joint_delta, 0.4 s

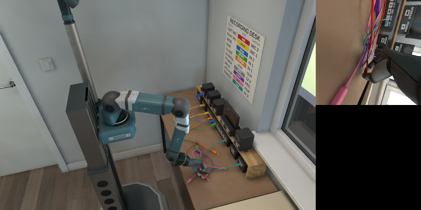R joints 22 87 109 -76 -65, 490 -201 21, 32 -72 -62, 91 41 0, 0, tips 15 37 124, 16 59 125, 6 44 65. Torso joints 772. Base. Camera 150 -1004 1219, 11 79 -60, 98 -20 -9

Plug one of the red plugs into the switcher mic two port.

R473394612495500501t502515495i503483493m500501497 B500500500
